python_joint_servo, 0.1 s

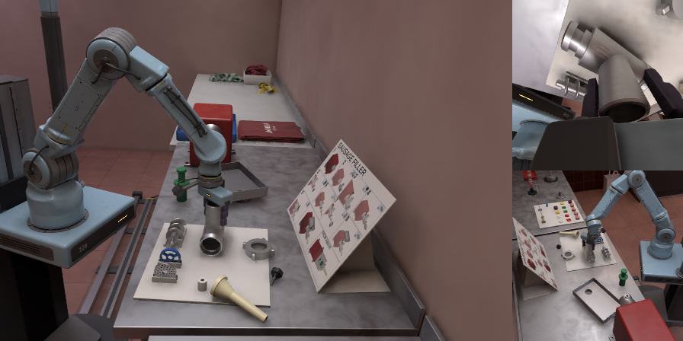R joints 5 31 24 114 -32 45 -43, 501 103 918, 0 -1 -100, 90 -44 0, 60. Torso joints 501. Base. Camera 926 -817 1487, -28 88 -39, 94 33 7
arm.servo_j([0.087, 0.544, 0.421, 1.998, -0.561, 0.787, -0.755])
arm.gripper.move(0.060)
torso.move(0.501)
base.move(0.000, 0.000, 0.000)

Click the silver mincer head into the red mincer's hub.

arm.servo_j([0.080, 0.563, 0.410, 2.000, -0.568, 0.759, -0.738])
